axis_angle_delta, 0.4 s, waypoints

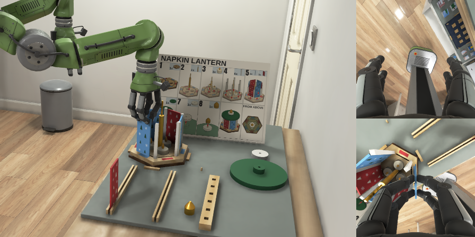R 468 -253 165, 0 0 -100, -94 -35 0, 0, tips 18 -7 146, 18 8 146, -18 7 146, -18 -7 147. L 346 171 221, 0 0 -100, 20 -98 0, 126, tips 18 74 147, 18 -74 147, -18 -74 147, -18 74 147. Base. Camera -70 -1344 657, 48 79 -37, 87 -49 7

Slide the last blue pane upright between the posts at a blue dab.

right position: 0.3 0.1 -0.1; rotation: 0.03 0.00 1.00 0.5; thumb: 0.0 1.2 -0.6; index: 0.0 -1.8 -0.9; middle: 0.0 -2.1 -1.0; ring: 0.0 2.0 -1.1
left position: 0.0 0.0 0.0
base: 0.0 0.0 0.0
